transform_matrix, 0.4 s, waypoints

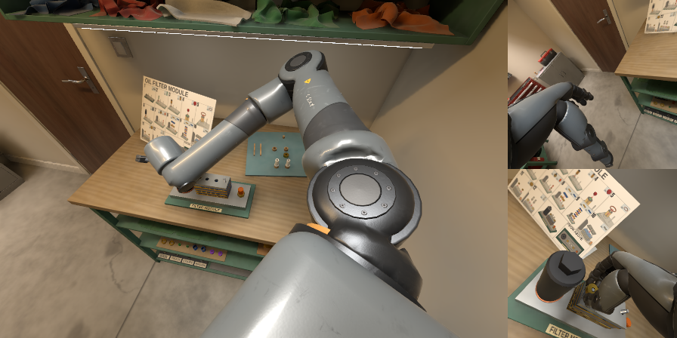R 538 -245 118, 0 1 -100, 45 -89 -1, 15, tips 16 31 123, 25 61 124, 6 64 124, -13 40 64. L 542 273 254, 0 0 -100, -100 0 0, 96, tips 17 13 122, 29 -106 123, 6 -107 125, -18 -107 121. Base. Head -48 48. Camera 103 -58 624, 45 -50 -74, -74 -67 0
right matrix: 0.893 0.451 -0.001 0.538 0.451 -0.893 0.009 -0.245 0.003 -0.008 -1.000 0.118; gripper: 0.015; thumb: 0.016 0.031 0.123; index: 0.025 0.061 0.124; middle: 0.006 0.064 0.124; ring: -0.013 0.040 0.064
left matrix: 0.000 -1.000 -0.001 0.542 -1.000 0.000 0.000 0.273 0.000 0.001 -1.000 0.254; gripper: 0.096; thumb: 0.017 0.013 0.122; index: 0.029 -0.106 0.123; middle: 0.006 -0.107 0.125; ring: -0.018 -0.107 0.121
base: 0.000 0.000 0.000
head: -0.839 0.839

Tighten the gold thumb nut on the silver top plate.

right matrix: 0.992 -0.123 -0.002 0.539 -0.123 -0.992 -0.002 -0.247 -0.002 0.003 -1.000 0.119; gripper: 0.000; thumb: 0.020 0.054 0.115; index: 0.024 0.051 0.120; middle: 0.006 0.053 0.120; ring: -0.013 0.040 0.059
left matrix: 0.000 -1.000 -0.001 0.542 -1.000 0.000 0.000 0.273 0.000 0.001 -1.000 0.255
